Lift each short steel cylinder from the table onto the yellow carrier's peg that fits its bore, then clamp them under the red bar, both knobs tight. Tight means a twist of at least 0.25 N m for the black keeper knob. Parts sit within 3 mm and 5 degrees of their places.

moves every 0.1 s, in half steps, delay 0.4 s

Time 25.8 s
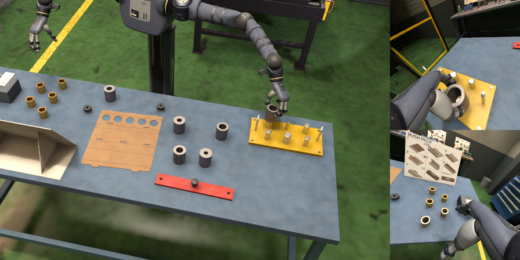C546 R326793673524596483443500418096t515488623i521606624m504606625r487607622l472604602e310761779 L602811588476595482435498576048t515486624i524424625m506422626r490457556l478458551e571759692

L499494502500500498500
L499498502501500498500
L499502502
L499508502
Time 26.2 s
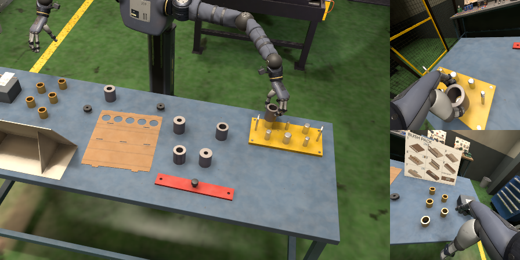C546 R326793673524596483443500418096t515488623i521606624m504606625r487607622l472604602e310761779 L602811588476595482435498576048t515486624i524424625m506422626r490457556l478458551e571759692

L499514502
L499520502
L499526502
L499528502
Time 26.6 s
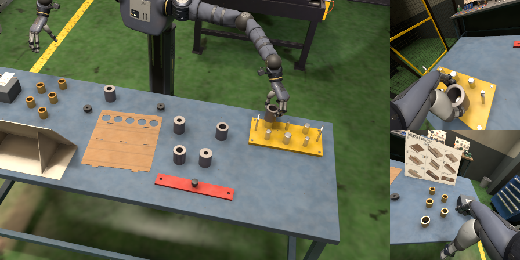C546 R326793673524596483443500418096t515488623i521606624m504606625r487607622l472604602e310761779 L602813588477596483435498576048t515486624i524424625m506422626r490457556l478458551e571759692

L499524502
L499520502
L499514502
L499506502
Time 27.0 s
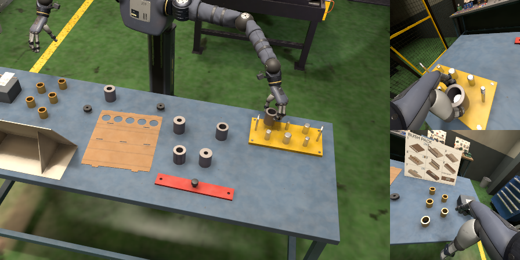C546 R326793673524596483443500418096t515488623i521606624m504606625r487607622l472604602e310761779 L602818588477596483435498576048t515486624i524424625m506422626r490457556l478458551e571760691

L499500502
hold
hold
L499496502t503467492i499517497m500517495
